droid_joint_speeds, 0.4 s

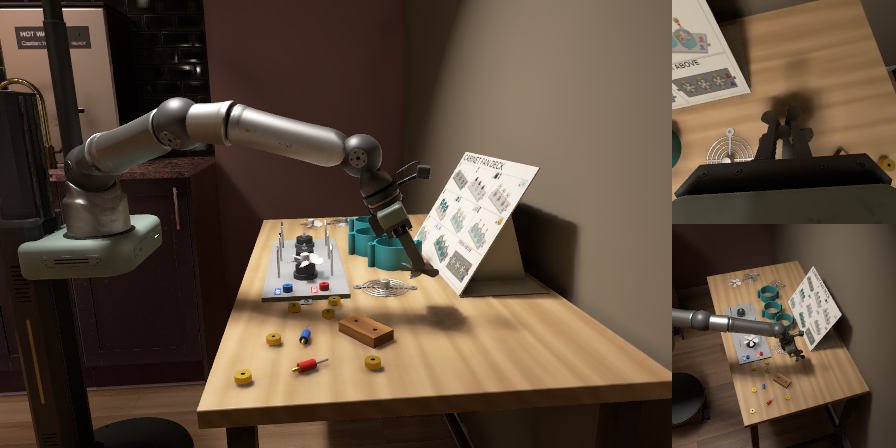R joints 44 70 43 45 -39 48 -7, 768 -358 107, 46 -8 -88, -14 -99 1, 19. Torso joints 531. Camera 559 -1179 374, 7 97 -23, 100 -7 -2

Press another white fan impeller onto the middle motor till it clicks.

[0.28, -0.49, 0.12, 1.13, -0.04, -0.35, 0.06, 1.00, 0.001]
